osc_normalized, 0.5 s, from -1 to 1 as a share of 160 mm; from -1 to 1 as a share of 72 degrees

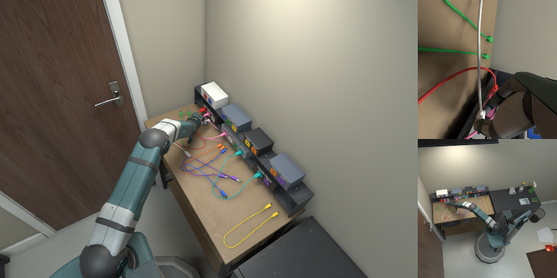R 570 -621 63, -2 -83 -56, 100 -2 0, 3, tips 15 35 124, 16 61 125, 7 45 62. Base. Camera -203 -142 977, 54 -35 -76, -52 -86 3

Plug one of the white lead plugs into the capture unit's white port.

[-0.011, -0.056, 0.003, 0.000, -0.002, -0.006, 1.00, 0.000, 0.000, 0.000, 0.000, 0.000, 0.000, 0.000, 0.000, 0.000, 0.000, 0.000, 0.000]
